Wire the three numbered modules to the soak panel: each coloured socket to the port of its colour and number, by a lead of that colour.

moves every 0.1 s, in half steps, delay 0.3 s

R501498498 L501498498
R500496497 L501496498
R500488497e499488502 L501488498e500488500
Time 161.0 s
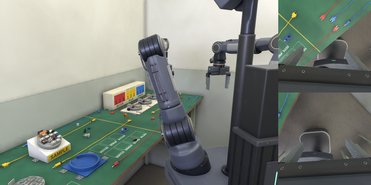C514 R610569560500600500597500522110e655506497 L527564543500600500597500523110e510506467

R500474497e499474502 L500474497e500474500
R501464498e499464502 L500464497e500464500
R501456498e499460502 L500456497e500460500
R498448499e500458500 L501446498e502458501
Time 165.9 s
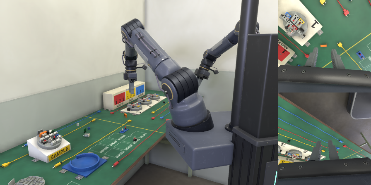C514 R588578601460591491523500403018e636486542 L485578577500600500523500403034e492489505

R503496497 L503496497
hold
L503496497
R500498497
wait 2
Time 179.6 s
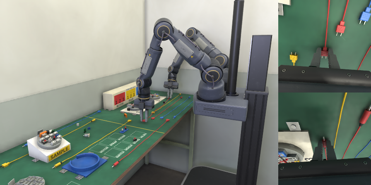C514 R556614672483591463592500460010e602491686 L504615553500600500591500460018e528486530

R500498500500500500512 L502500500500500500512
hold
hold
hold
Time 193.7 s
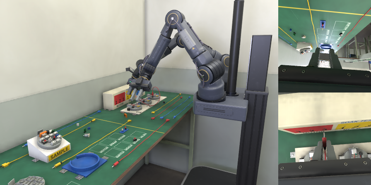C514 R477595630460589523549499587010e567500614 L490579538462565434587500451024e548472565

hold
hold
hold
hold
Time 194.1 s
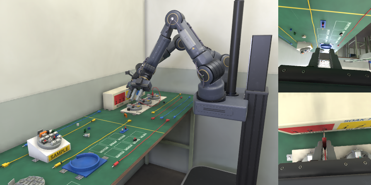C514 R477599630460589523549500587010e566503614 L490579538462564433587500451024e548472565

R503498503 L502498501
R503498505 L503498503
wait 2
L504498501
hold
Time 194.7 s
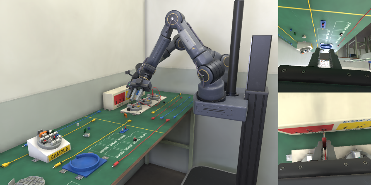C514 R477599631460589523549500587010e566503614 L490579539462564433587500451024e548472565

R500496502
R497496505
R492496508
R486498510
R484498510
R481496513
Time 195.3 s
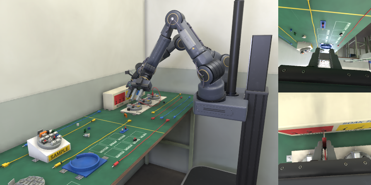C514 R476599631460589523549500587010e565503615 L490579539462564433587500451024e548472565

R479494515
R479494515
R481496513
R486496512
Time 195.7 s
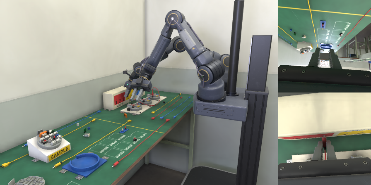C514 R472598633461589522549500587010e563506617 L490579539462564433587500451024e548472565

R490496509
R499496502
R504498499
R506498499
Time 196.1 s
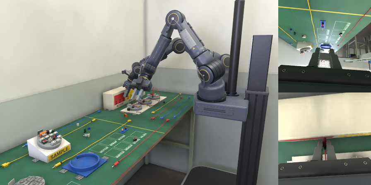C514 R471598634462590522549499587010e562509619 L490579539462564433587500451024e548473565

hold
hold
R506496499500500502512
hold
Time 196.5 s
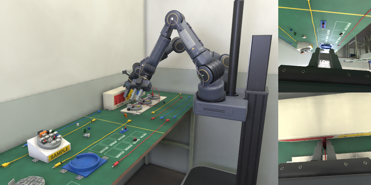C514 R471599634460589523549500587010e563507618 L490579539462564433587500451024e548473565

R506496499500500500500
hold
hold
hold
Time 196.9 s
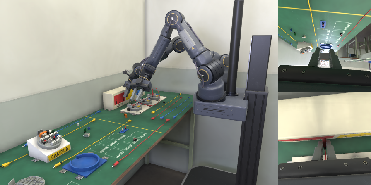C514 R471599634459589523549500587015e563507617 L490579539462564433587500451024e548472565

R502494501
R508484498
R515468494
R525446492
R538438497500506500504
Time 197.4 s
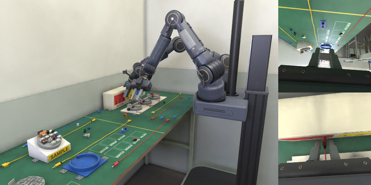C514 R472598634460589523549500587022e563506617 L490579539462564433587500451024e548472565

R555448513500514500500
R572468534500522500500
R590486556500532500500
R602500571500540498500 L503498503500500500510
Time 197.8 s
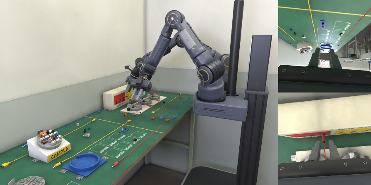C514 R477588632460589523550500586022e569497616 L490579539462564433587500451024e548472565

R608506578500544498500 L509500510
R610506578500544500500 L517504529
R608506578500542500500 L532510554
R610506578500542500500 L546516577
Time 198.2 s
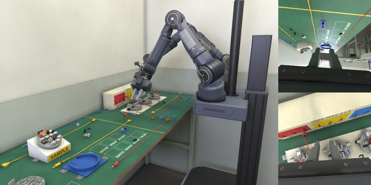C514 R495585643466589531568500573026e577486613 L490579539462564433587500451024e548472565

R610506578500544498500 L557520595
R610506576500544498500 L560522602
R610508578502544500500 L563524606
R610506576502542500500 L563524604
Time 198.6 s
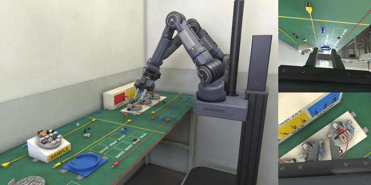C514 R518586660478589540588501547026e583480612 L496581550462564433587500451034e550474571

R611506573500544500500 L561524604
R609506572500542500500 L554528594
R607506572500542500500 L545540573
R609506572500542498500 L531552552
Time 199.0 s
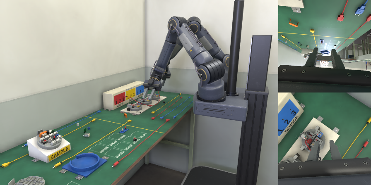C514 R542588677492589545599501516026e585478614 L510587573462564433587500451034e555479585

R609508572500544498500 L517564529
R598514564500540500500 L507564511
R578528549500534500500 L502548500
R556544534502528500500 L501530498
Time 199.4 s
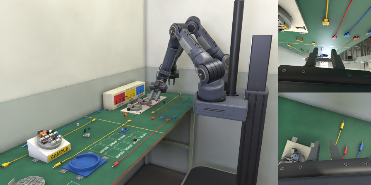C514 R566590693507589545599500484026e584477622 L519595590462564433587500451034e558488597

R531560517502520500500
R512562505500514500500
R504548499500510500500
R501528496
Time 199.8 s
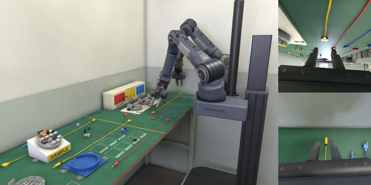C514 R583596705519589541591500458026e580481634 L520606591462564433587500451034e557497603

R499512496500502500500
hold
hold
hold
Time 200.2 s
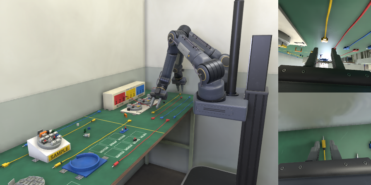C514 R585607706522589540587500451026e573490638 L520607591462564433587500451034e557497603

hold
L500500498
R501498496 L499500496
hold
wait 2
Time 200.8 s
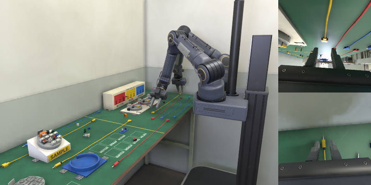C514 R585607706522589539587500451026e573490638 L520607591462564433587500451034e557497603

R498510500 L500510498
R496522501 L497522497500498500500
R496528501 L497530497
R498528500 L497530497500498500500
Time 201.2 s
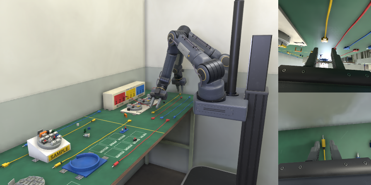C514 R584608705522589540587500451026e573490638 L520607591462564433587500451034e557497603

R500524498 L499524496
R500514498 L500516498
hold
R502502500
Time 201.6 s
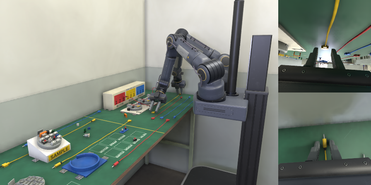C514 R584614706523589539587500451026e570495640 L519613590463564432588500452034e555502605

hold
R502502500500500500474 L502504500502500500467
hold
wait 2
L500504498
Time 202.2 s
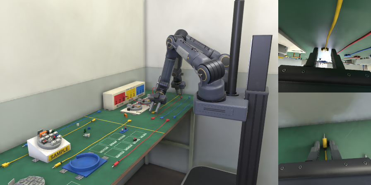C514 R583615706522589540587500451026e569496640 L519614590463564432588500452033e555504606

hold
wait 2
R500488498 L500490500
R499470496 L500472502
R500444494 L504444501
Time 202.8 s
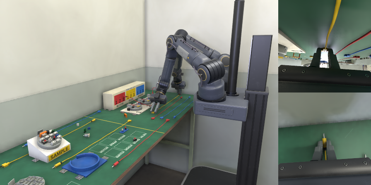C514 R583615706522589540587500451010e569496640 L519614590463564432588500452018e555504606

R498422492 L507424504
R492408494500494500500 L507416513504496501500
R484404496500488500500 L508420523511490503500
R471406501502476500500 L512434540524480506500
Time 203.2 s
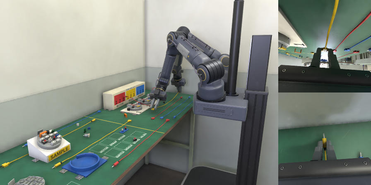C514 R583607705522589540587500451010e572492638 L519606591463565433588500452018e556498603

R456402507502464500500 L517444562538472511500
R449402509500456500500 L519454576547466513500
R443400510500450500500 L519458584551462514500
R440400509502450500500 L517460586553460516500
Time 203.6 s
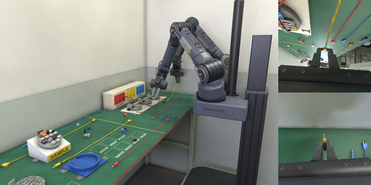C514 R578586705516589542593500464010e583477630 L521590599468572439592510463018e559485594

R440400509502450500500 L517460586555460515500
R440404507500448500500 L517464586555460515500
R442416506500450500500 L515470587553462516500
R438428507500448500500 L514482591555462515500
